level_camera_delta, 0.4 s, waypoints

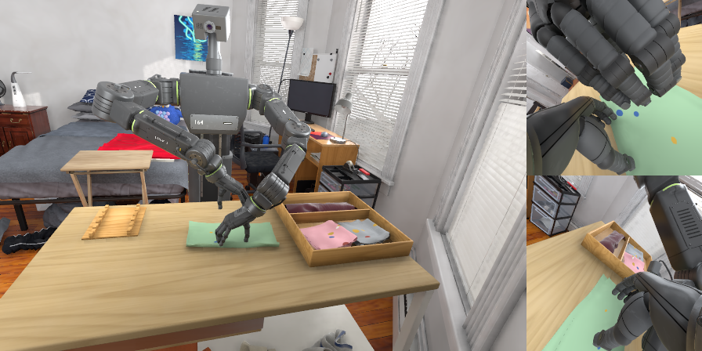R -65 410 748, 0 100 0, 99 0 15, 62, tips 12 2 104, 18 77 105, 3 76 105, -11 77 102, -23 77 91. L -49 474 663, -2 100 0, 99 2 14, 60, tips 12 -3 105, 18 -75 105, 4 -76 105, -11 -76 102, -23 -77 91. Base. Camera 499, 3 37 93, 100 -8 0

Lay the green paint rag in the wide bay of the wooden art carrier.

R501500500500500500501t500500500i500500500m500500500r500500500l500500500 L499509502500500499499t500499500i500500500m500500500r500500500l500500500 B500500500
